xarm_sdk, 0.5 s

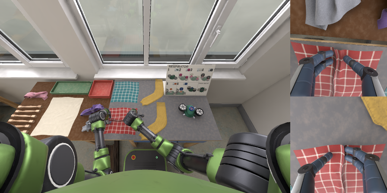R 410 93 777, 0 0 -100, -100 2 0, 30, tips 0 -24 146, 12 24 147, -12 23 147. L 415 308 777, 1 0 -100, 100 -2 1, 24, tips 0 20 145, 12 -21 146, -12 -20 146. Base. Head 0 57. Camera 100 1 1633, 54 0 -84, 0 -100 0
right.set_servo_cartesian([410.2, 93.1, 777.4, -179.8, 0.3, -90.9])
right.set_gripper_position(203)
right.move_thumb(0.0, -23.6, 145.8)
right.move_index(11.5, 24.2, 146.6)
right.move_middle(-11.5, 23.0, 146.8)
left.set_servo_cartesian([415.4, 308.1, 777.0, 179.6, 0.0, 88.9])
left.set_gripper_position(161)
left.move_thumb(0.0, 20.1, 145.5)
left.move_index(11.5, -21.1, 146.2)
left.move_middle(-11.5, -20.5, 146.3)
base.move(0.0, 0.0, 0.0)
head.move(0.1, 57.2)

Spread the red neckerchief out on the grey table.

right.set_servo_cartesian([409.6, 92.4, 774.2, -180.1, 0.1, -90.9])
right.set_gripper_position(87)
right.move_thumb(0.0, -13.9, 145.5)
right.move_index(11.5, 15.7, 146.4)
right.move_middle(-11.5, 14.0, 146.7)
left.set_servo_cartesian([414.9, 307.8, 774.5, 179.8, 0.0, 88.9])
left.set_gripper_position(55)
left.move_thumb(0.0, 11.2, 145.3)
left.move_index(11.5, -13.7, 146.1)
left.move_middle(-11.5, -13.1, 146.3)
base.move(0.0, -0.1, 0.0)
